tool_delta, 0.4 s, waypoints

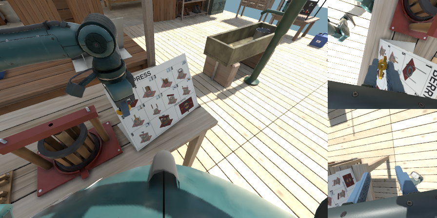R 460 237 229, 0 94 35, 57 29 -77, 52. L -120 307 268, 0 100 1, -57 -1 82, 18. Base. Head 0 49. Camera 580, 0 75 66, 100 0 0

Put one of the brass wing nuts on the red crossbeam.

R500499500499500499500 L500501500500500500483 B527564619 E500496
